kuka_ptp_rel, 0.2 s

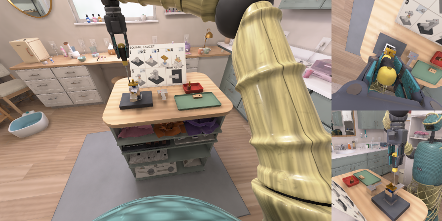R joints 127 1 73 62 130 96 44, 772 156 299, 0 1 -100, 21 -98 -1, 31. Torso joints 503. Base. Camera 132 -34 463, 76 -2 -65, -4 -100 -2

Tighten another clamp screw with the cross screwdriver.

PTP_REL {A1 2.04, A2 -0.38, A3 -3.58, A4 0.47, A5 3.54, A6 -2.08, A7 22.26}
GRIP(20.9)
